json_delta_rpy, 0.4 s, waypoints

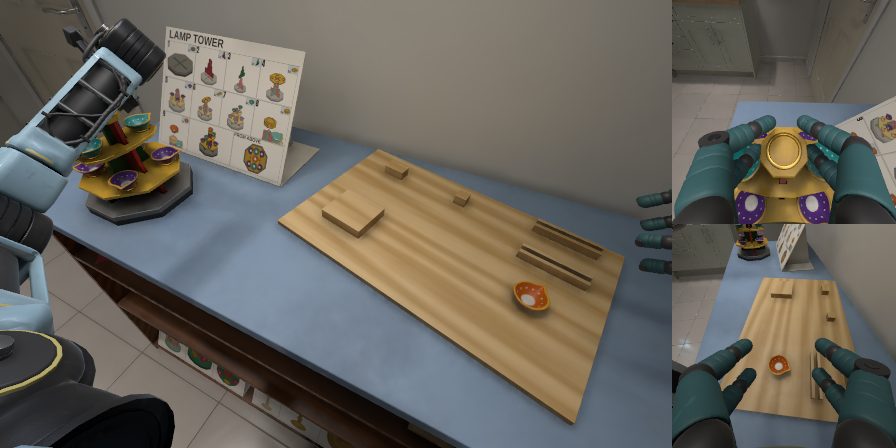R 542 -185 1009, 11 81 -57, 99 -13 0, 64, tips 19 -40 131, 19 40 131, -19 40 131, -19 -40 131. L 454 725 1014, 2 84 -54, 100 -1 3, 20, tips 19 21 129, 19 -16 128, -19 -31 131, -19 31 131. Base. Head 27 45. Camera 126 38 1295, 63 32 -71, 45 -89 0

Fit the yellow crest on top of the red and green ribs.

{"right": {"position": {"x": -8.7, "y": 57.7, "z": -98.9}, "rotation": {"roll": -0.4, "pitch": 0.0, "yaw": 22.9}, "grip": 0.58, "thumb": {"thumb_x": 0.0, "thumb_y": -0.2, "thumb_z": 0.0}, "index": {"index_x": 0.0, "index_y": 0.5, "index_z": -0.1}, "middle": {"middle_x": 0.0, "middle_y": 0.8, "middle_z": -0.1}, "ring": {"ring_x": 0.0, "ring_y": -0.8, "ring_z": -0.1}}, "left": {"position": {"x": -0.4, "y": 0.1, "z": -2.0}, "rotation": {"roll": 0.1, "pitch": 0.0, "yaw": 0.0}, "grip": 0.57, "thumb": {"thumb_x": 0.0, "thumb_y": 19.0, "thumb_z": 2.2}, "index": {"index_x": 0.0, "index_y": -24.5, "index_z": 2.7}, "middle": {"middle_x": 0.0, "middle_y": -9.5, "middle_z": -0.1}, "ring": {"ring_x": 0.0, "ring_y": 8.1, "ring_z": 0.0}}, "base": {"forward": -0.1, "left": 0.1, "turn_left": 0.0}, "head": {"pan": -0.1, "tilt": 0.0}}
